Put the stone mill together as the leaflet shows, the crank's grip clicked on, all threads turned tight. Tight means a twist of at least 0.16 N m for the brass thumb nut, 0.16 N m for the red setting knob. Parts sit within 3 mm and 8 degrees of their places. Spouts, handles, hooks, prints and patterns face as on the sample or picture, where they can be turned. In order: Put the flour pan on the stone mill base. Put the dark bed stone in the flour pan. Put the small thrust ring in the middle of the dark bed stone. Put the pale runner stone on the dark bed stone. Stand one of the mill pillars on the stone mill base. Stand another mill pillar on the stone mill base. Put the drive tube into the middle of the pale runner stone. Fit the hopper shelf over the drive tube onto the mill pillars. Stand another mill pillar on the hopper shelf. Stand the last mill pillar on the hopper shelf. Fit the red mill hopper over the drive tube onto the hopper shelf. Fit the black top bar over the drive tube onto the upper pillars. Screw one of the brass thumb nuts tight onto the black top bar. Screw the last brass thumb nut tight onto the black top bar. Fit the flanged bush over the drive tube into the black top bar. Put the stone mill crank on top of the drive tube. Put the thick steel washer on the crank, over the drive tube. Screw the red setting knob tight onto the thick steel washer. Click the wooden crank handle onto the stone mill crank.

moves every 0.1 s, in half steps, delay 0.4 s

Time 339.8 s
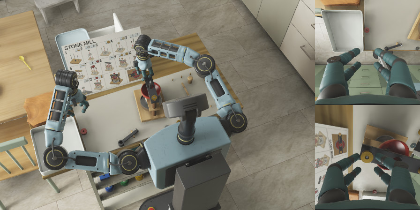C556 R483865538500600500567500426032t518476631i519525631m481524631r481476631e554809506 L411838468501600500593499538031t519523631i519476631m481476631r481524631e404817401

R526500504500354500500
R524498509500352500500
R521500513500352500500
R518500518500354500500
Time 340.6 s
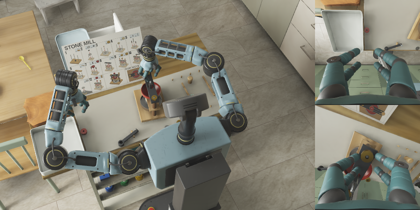C556 R490865538499600500561500580032t518476631i519525631m481524631r481475631e563813510 L411837468501600500593499538031t519523631i519476631m481476631r481524631e404817400

R497500516500378500500
R497500510500408500500t500505500i500495500m500495500
R501498502500466500500i500496499m500496499r500505498e491496495
R506498495500524500500t500507498i500488496m500489497r500512496
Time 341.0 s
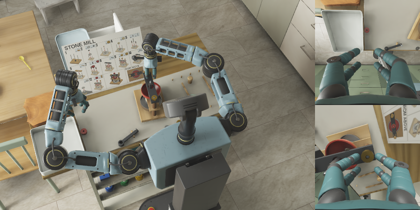C556 R491865542500600500479500598032t518476631i519524631m481524631r481476631e561815511 L411837468501600500593499538031t519523631i519476631m481476631r481524631e404817400

R508498486502580501500t500512495i500480492m500482493r500519492
R510498480500618500500t500514494i500478490m500481491r500519491
R507498477500638500500t500513495i500479492m500487495r500513495
R503498476500644500500t500510497i500482494m500496499r500504499
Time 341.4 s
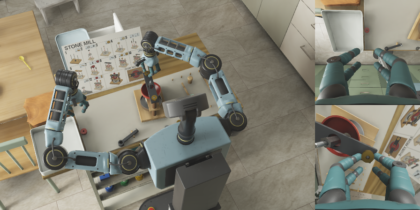C556 R490865544500600500438500578023t518481631i519520631m481518631r481482631e560815510 L411838468501600500593499538031t519523631i519476631m481476631r481524631e404817400

R499498475500646500500t500509497i500485495m500498500r500502500
R494498477499648502500t501508498i500487496m500499500r500500501
R489498480499648502500t501506499i500490497m500502501r500497501e490484493
R486498483500648500500t500504499i500492498m500504502r500496502
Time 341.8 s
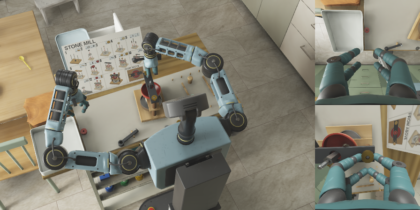C556 R491865541500600500500500600020t518482630i519519631m481507627r481495626e562814511 L411837468501600500593499538031t519523631i519476631m481476631r481524631e404817400

R483498487500646500500t500503499i500494499m500505502r500495502
R481500492500646500500t500503499i500495499m500506502r500495502
R480498498500646500500i500496499m500505501r500495501
R480498502500648500500t500502500i500496499m500504501r500496501
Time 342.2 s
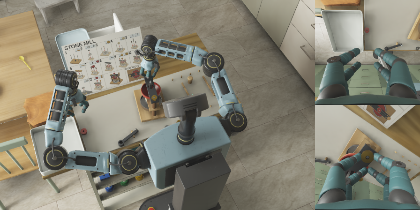C556 R489865538500600500577500564021t519481631i519519631m481508628r481493628e561811510 L411837468501600500593499538031t519523631i519476631m481476631r481524631e404817400

R483498507500648500500i500497499
R486500512502648501500t500503499i500496499m500501500r500499500
R489500515502646501500
R493500517502646501500e469498484
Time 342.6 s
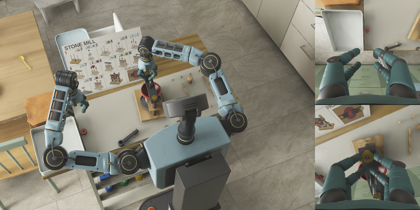C556 R486865537500600500598500483022t518481631i519519631m481514630r481487630e556810508 L411837468501600500593499538031t519523631i519476631m481476631r481524631e404817400

R496498520500646500500t500504499i500495499m500499500r500501500e472500483
R502498521500648500500t500507498i500491497m500495498r500505498e476500484
R506498521500648500500t500509497i500488496m500492497r500508497
R513500519502646501500t500508498i500489496m500494498r500506498
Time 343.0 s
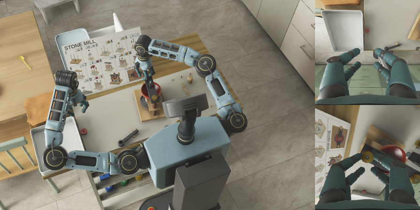C556 R483865539500600500559500419023t518481631i519519631m481515630r481486630e553810506 L411837468501600500593499538031t519523631i519476631m481476631r481524631e404817401

R516498517502646501500t500506498i500491497m500498499r500502499
R521498515500646500500t500505499i500493498m500503501r500498501
R524498509500646500500t501504499i500495499m500505502r500496502
R525498506500644500500t501503499m500505502r500495502
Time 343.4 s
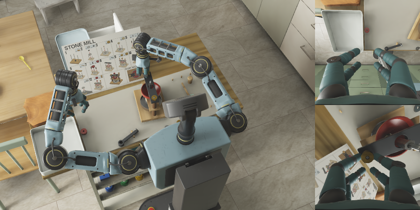C556 R482865543500600500465500406021t518481631i519519631m481510628r481491628e549809504 L411838468501600500593499538031t519523631i519476631m481476631r481524631e404817401

R523498501500622500500i500496499m500504502r500495502
R520500498500596500500t500502500m500503501
R513498498500558500500i500496499
Ri500497499
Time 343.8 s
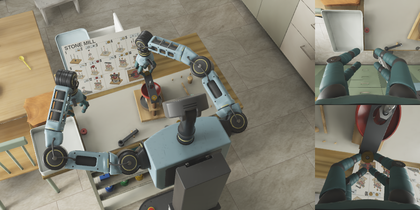C556 R485865546500600500406500466022t518481631i519520631m481512629r481490629e550808504 L411837468501600500593499538031t519523631i519476631m481476631r481524631e404817401

Rm500502500r500498500
Rt500502499
hold
R502500499499496502500t500501499i500498499
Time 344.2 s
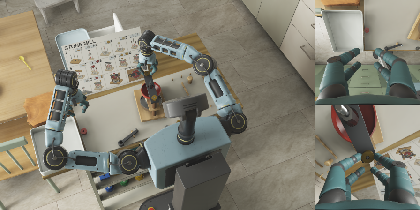C556 R487865546500600500402500519023t519481631i519520632m481515630r481486630e552806504 L411837468501600500593499538031t519523631i519476631m481476631r481524631e404817400

R499500498500476500500t500501500i500499500r500501500
R494500498500448500500t500499500i500501500r500499500
R489498497500410500500t500497500i500503500m500503500r500497500
R485498493500382500500t500495500i500506500m500505500r500495500
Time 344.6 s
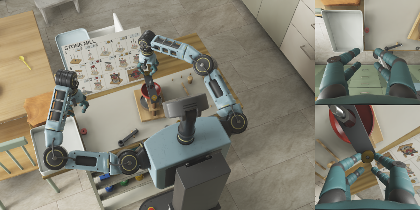C556 R487865546500600500402500520023t518481631i519520632m481517630r481484630e552806504 L411837468501600500593499538031t519523631i519476631m481476631r481524631e404817401

R483500488502362501500t500495500m500506501r500493501
R484500485502356501500t500497500i500502500
R489500482500354500500t500499500r500496501
R492498479500354500500m500502500r500497500
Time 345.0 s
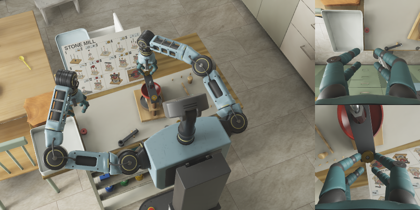C556 R485865546500600500403500476029t518478631i519523632m481519630r481482630e550808504 L411837468501600500593499538031t519523631i519476631m481476631r481524631e404817401

R496498478500354500500t500501500e500500500
R499498477500354500500i500499499
R505500476500354500500
R509500476500352500500
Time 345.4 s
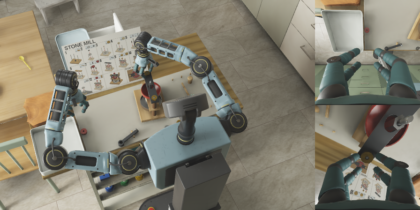C556 R482865543500600500455500411034t518475631i519525632m481523631r481477631e549810504 L411837468501600500593499538031t519523631i519476631m481476631r481524631e404817401

R515500477500352500500
R520498481500354500500
R523498486500354500500
R524498489500354500500
